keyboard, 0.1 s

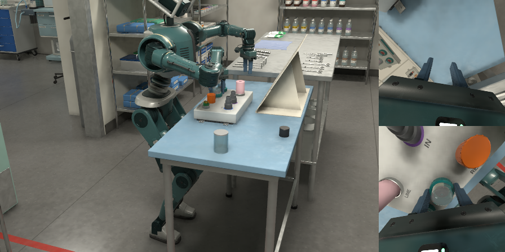R 125 649 2000, -1 100 0, -91 -1 -41, 57. L 321 613 2278, 0 100 -1, -39 1 92, 43. Base. Camera 728, -1 38 92, 100 3 0

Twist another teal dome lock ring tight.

R> e1 x4
